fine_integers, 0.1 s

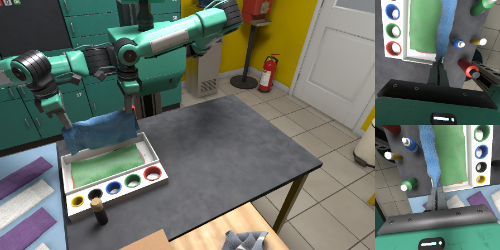R 409 -417 200, 0 15 -99, 100 0 0, 3. L 409 -214 199, 0 -13 -99, -100 0 0, 2. Base. Camera 1124 -344 667, -70 37 -61, 46 89 1
40895,-41734,20033,-21434,-21485,-1576,268,40921,-21427,19940,21495,-21555,1428,215,0,0,0

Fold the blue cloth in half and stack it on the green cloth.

40771,-42814,19105,-21460,-21514,-1505,503,40823,-22483,19028,21487,-21545,1479,0,-1,6,0
